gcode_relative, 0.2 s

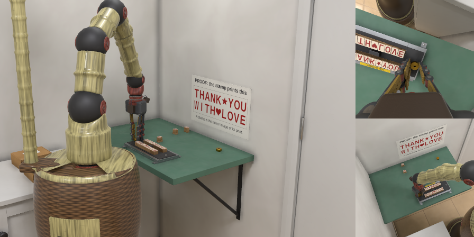R 580 -81 42, 0 0 -100, 47 88 0, 24. Camera -1448 -416 723, 96 7 -28, 7 -100 1

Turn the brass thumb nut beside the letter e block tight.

G91 G1 X0.0 Y0.0 Z0.0 A0.0 B-0.1 C-20.4 S16.4
